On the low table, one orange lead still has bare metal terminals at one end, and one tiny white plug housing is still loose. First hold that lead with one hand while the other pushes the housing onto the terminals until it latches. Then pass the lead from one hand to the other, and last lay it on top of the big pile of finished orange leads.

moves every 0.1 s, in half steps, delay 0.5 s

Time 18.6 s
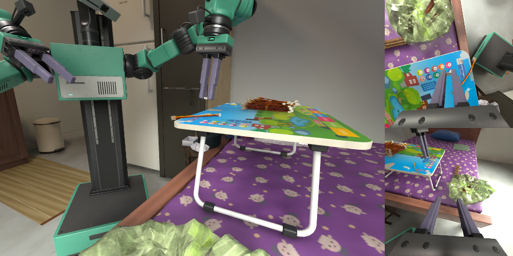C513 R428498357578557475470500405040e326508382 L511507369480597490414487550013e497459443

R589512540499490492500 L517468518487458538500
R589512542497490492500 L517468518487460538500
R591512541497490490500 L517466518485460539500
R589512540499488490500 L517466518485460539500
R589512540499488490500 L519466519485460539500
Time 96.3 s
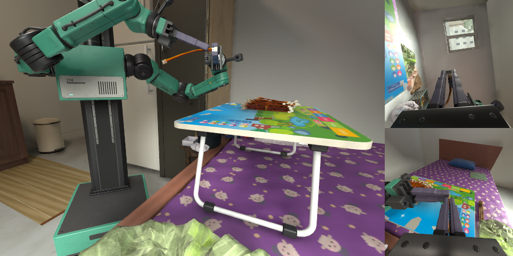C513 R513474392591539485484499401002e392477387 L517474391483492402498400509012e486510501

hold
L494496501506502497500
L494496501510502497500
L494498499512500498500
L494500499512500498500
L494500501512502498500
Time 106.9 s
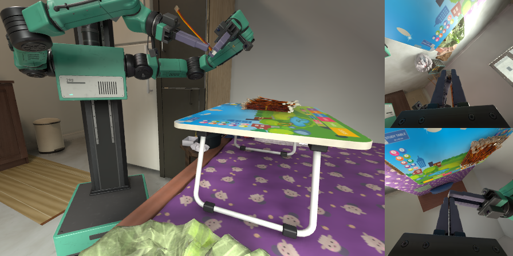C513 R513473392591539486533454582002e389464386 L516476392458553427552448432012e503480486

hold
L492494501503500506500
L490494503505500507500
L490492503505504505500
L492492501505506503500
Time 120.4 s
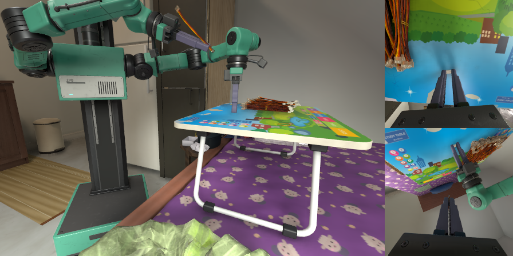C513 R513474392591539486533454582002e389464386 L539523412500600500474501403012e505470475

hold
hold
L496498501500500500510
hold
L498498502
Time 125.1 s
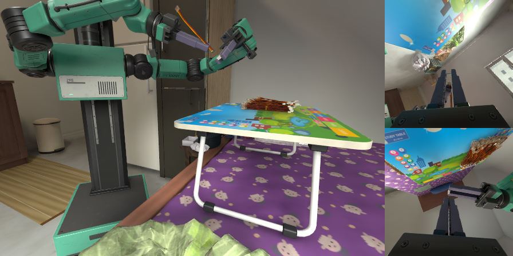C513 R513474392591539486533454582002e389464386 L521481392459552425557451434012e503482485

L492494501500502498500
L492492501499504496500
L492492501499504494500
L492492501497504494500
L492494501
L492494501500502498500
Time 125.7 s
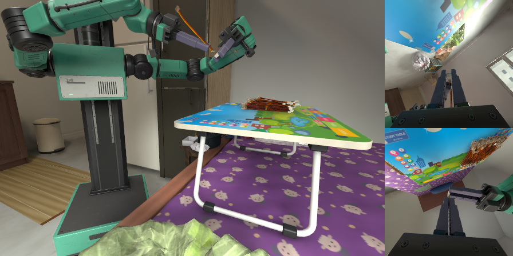C513 R513474392591539486533454582002e389464386 L520480392458552426557451434012e503482485

L492494501
L492494501
hold
hold
hold
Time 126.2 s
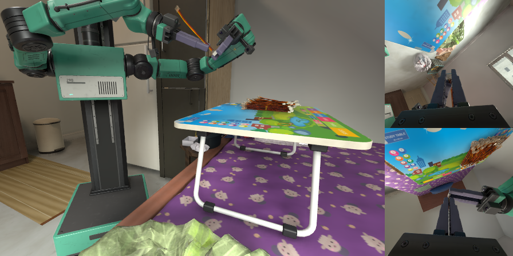C513 R513474392591539486533454582002e389464386 L518478392458553426553448433012e503481485

L494494503
L494492503498500502500
hold
L492494503500500502500
hold
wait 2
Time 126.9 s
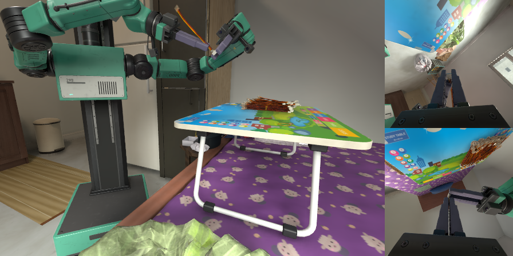C513 R513473392591538486532454582002e389464386 L518478392458553426552448433012e503481485

L492496501501500504500
L490498501
hold
hold
hold
L492496499501500504500
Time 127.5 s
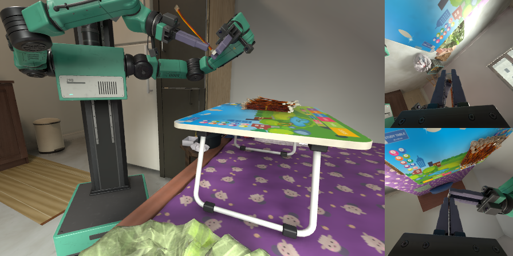C513 R513473392591538486532453582002e388464386 L518478392459553426554449433012e503481485

L493496497
hold
hold
L492496499
hold
hold
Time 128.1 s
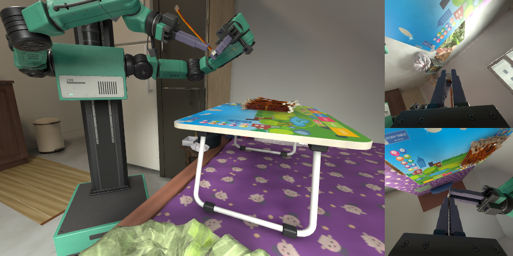C513 R512473392591539486533454582002e388464386 L518478392459553426556451433012e503481485

L494494501
L496492503
hold
L496494501
L496494499
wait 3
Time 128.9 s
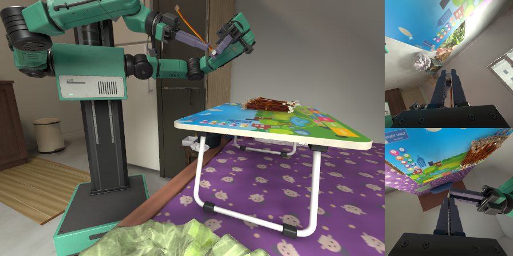C513 R513473392591538486533454582002e388464386 L518478392458553426556451433012e503481485

L496496503
L499498504
L498498500
L498498498
L498496498
L498494500
hold
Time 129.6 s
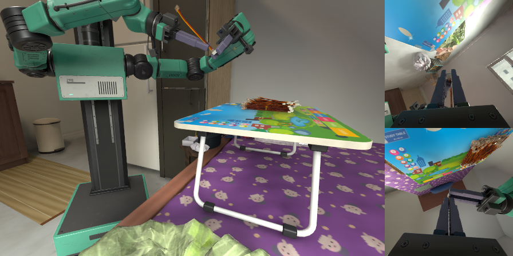C513 R513473392591538486533454582002e389464386 L518478392458553426556451433012e503481485

L498496502
hold
hold
L496498501
L494500503
L495500505
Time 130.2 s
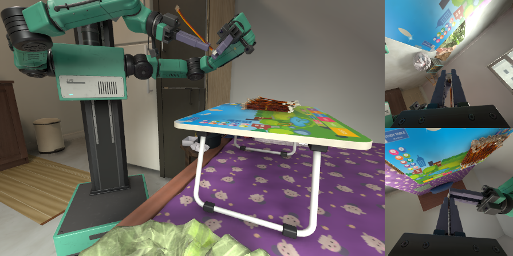C513 R513473392591538485532454582002e389464386 L518478392458553427555451433012e503480485

L495498505
L494500503
hold
L494500503
hold
hold
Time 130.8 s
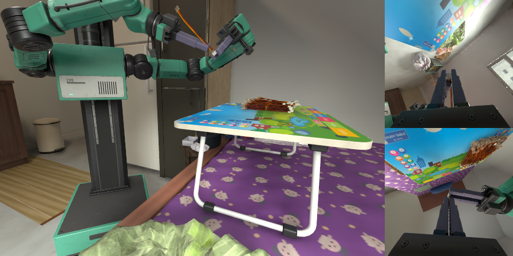C513 R513474392591539486533454582002e389464386 L518478392458553426556451433012e503481485

L494494501
L492490499
L490488499
L488488500
L486488500
L486488500498502502500
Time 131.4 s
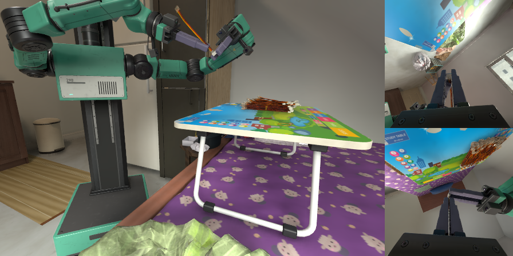C513 R513474392591539486533454582002e389464386 L518478392458553426556451433012e503482485

hold
hold
L486490500
L484488500
L484486500
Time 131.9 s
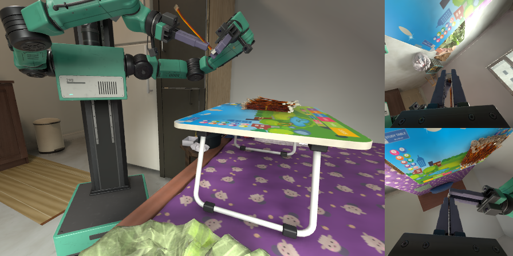C513 R512473392591538485533454582002e388464386 L517477392459554426557451433012e503481485

L482486501
hold
hold
hold
L488492502495508497500
L490492501492512489500
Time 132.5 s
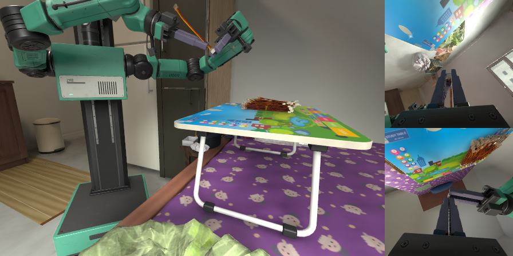C513 R512472392591538485533454582002e388464385 L517477392460554426557451434012e503481485

L492492499490512487500
L492492499490512487500
L490492499492510489500
L490492501495508493500
hold
hold
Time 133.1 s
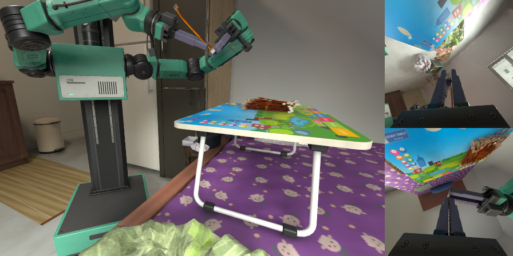C513 R512473392591538485533454582002e388464385 L517477392460554426552448433012e503481485

L488492502501500508500
L488492502504496516500
L488492502507492519500
L488492502507492519500
L488492502507492519500
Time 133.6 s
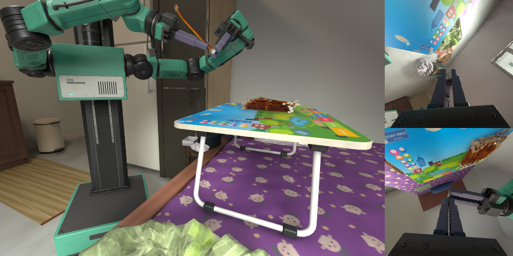C513 R512473392591538485533454582002e388464386 L517477391461554426544440433012e503481485

L488492502507492521500
L488492502505492520500
L488492502505494518500
L488492502
hold
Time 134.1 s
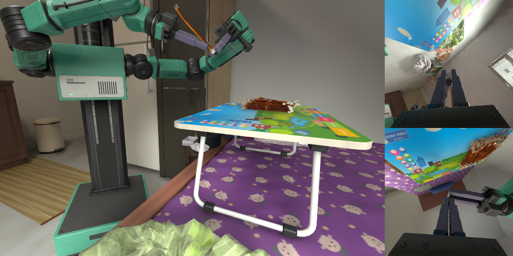C513 R512473392591538486532454582002e388464386 L517477392459554426555450433012e503481485

L488492502498502502500
hold
hold
L494496501495506497500
L500500500492510489500
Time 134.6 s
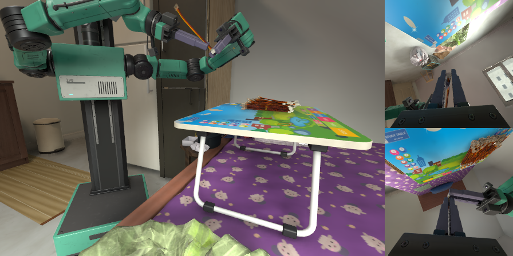C513 R512473392591538485533454582002e388464386 L517477392458552426566462435012e503481485

L504504501492510487500
L508506501494508489500
L510508503495506491500
L508508501497504492500
hold
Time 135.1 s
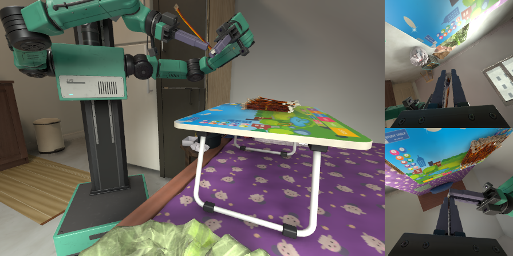C513 R512473392591538486532454582002e388464386 L517477392458552426565461435012e503482485

L498500502500500498500
hold
hold
L498518514495502493500e494518517
L494540527490504485500
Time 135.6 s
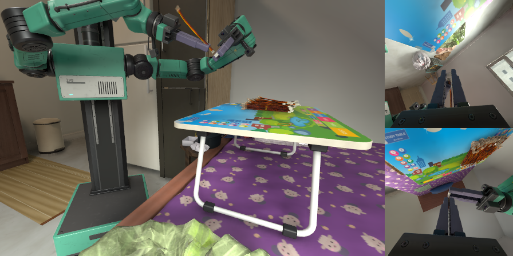C513 R513474392591539486533454582002e389464386 L520479392458552426556451433012e503481485

L483540535485508480500
L465528535482510474500
L444508528484508476500
L426490519487508482500
L419480514489508483500
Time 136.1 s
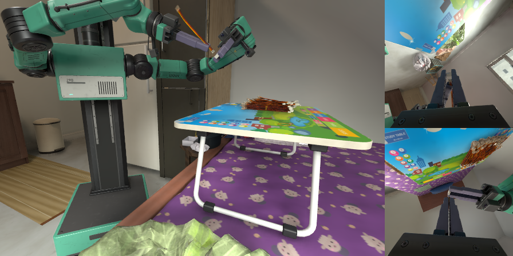C513 R513474392591539486533454582002e389464386 L520481393459553426554449434012e503483486

L421474512492506487500
L423474511492506489500
L428476508492506489500e486514514
L440480507493504491500
L453484507495504495500
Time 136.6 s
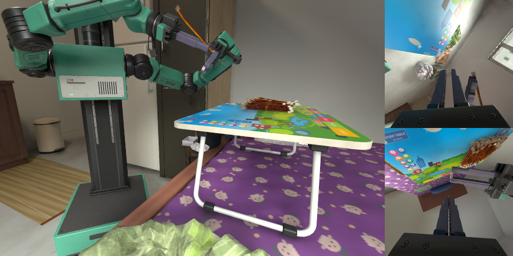C513 R513474392591539486533454582002e389464386 L509487401465549420538430440012e495499496

L472490504
hold
hold
L498498502500500498500
hold
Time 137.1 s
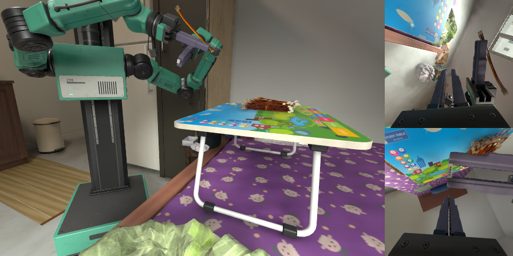C513 R513474392591539486533454582002e389464386 L488481403468547418526421445012e491505499

L498498500498502500500
L495500497494510503500
L495502495488520504500
L495502493484528504500
L493502493482530505500
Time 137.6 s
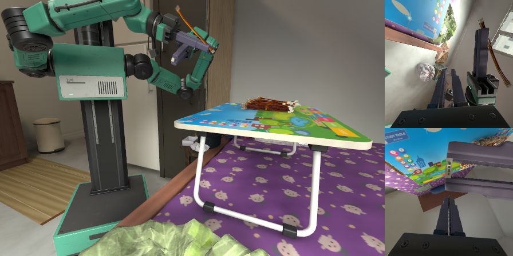C513 R513474392591539486533454582002e389464386 L487480403467547418525420445012e491505499

L493502495482530505500
L493502495482530505500
L493502495482530505500
L493504495485530506500
L493504497485530506500
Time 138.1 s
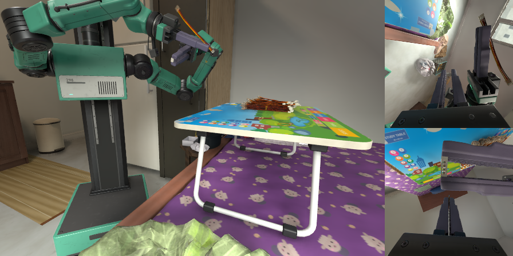C513 R513474392591539486533454582002e389464386 L486481402452538421518416449012e491507497

L493502497482530505500
L493502497482530505500
L493502497484530504500
L494502499484528504500
L496504499484524504500
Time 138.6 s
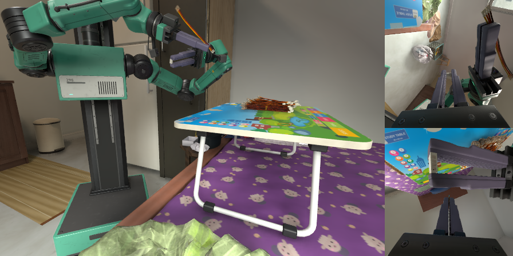C513 R513474392591539486533454582002e389464386 L485482400431524432510410458012e494506493

L496502499488520504500
L496500501492516501500e516458486
L498500502494508501500
hold
hold
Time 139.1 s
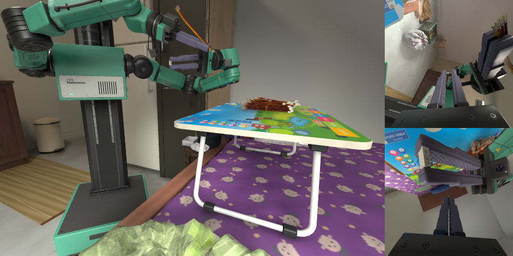C513 R513474392591539486533454582002e389464386 L484483399412510454504404472012e500498485

hold
L516506498510492501500
L538514495518484501500
L548520495523480503500
L552520494523478503500
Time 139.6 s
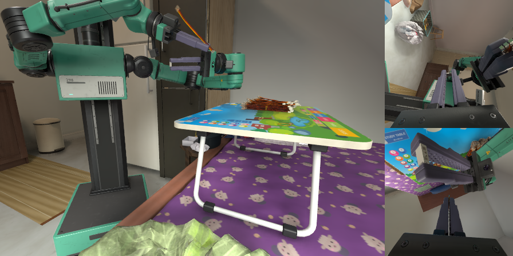C513 R513474392591539486533454582002e389464386 L484484399408506462503403477012e502493484

L554522494525476502500
L553522492525476502500
L551520492525478502500
L550516495525478502500
L540502494524476500500
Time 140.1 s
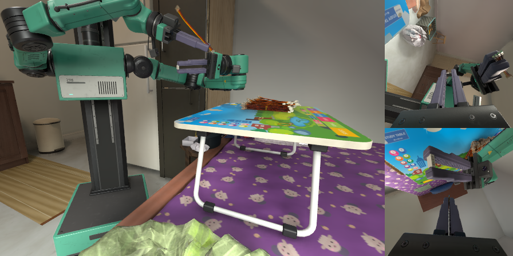C513 R513474392591539486533454582002e389464386 L491487398412509454508406467012e502493484

L527488494523474503500
L521482493521474503500
L520478495521476503500
L520478495523476503500
L520478495523474503500
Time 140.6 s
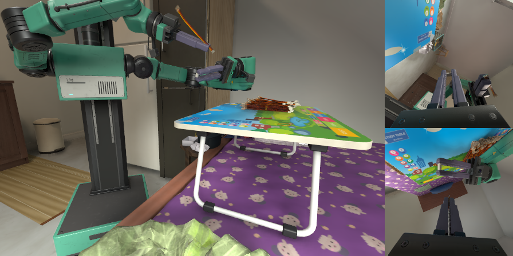C513 R513474392591539486533454582002e389464386 L507493396423519439520417449012e502491485

L520476495521474503500
L520478495521476503500
L520478497523476503500
L518478497521476503500
L510478497517480504500
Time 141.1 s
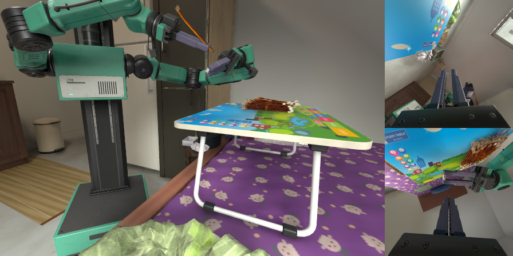C513 R513474392591539486533454582002e389464386 L514489394438532428536430439012e502491486

L500476498512486502500
L490478499508492501500
L484480498
L486488500
hold
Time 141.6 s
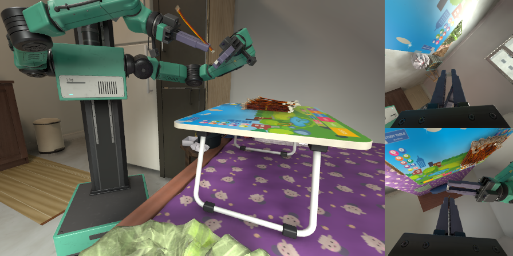C513 R513474392591539486533454582002e389464386 L520483393455546423553444436012e502488486

hold
hold
L496498501497502510500
L496498501495504523500
L496500499494504527500
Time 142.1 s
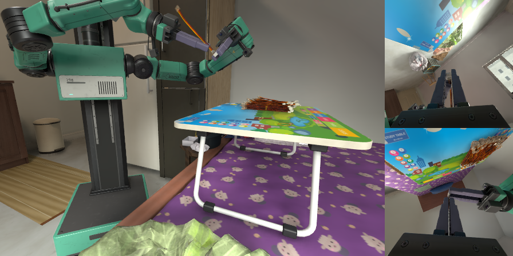C513 R513474392591539486533454582002e389464386 L519479392460550423558449437012e503485486

L494500499494504525500
L494498501493502519500
L496496501496502511500
L496496501497502505500
hold
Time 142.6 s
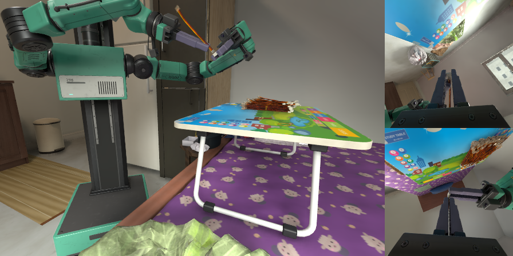C513 R513474392591539486533454582002e389464386 L518479392452542423563456436012e503485485

hold
L496498503
hold
hold
hold
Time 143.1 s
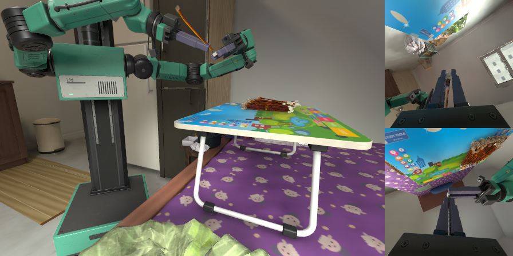C513 R513474392591539486533454582002e389464386 L518479391447534422566460437012e503486485

L496498503
L494496503
L494496501
L494496501
L494494501
hold
L494496501500500500500
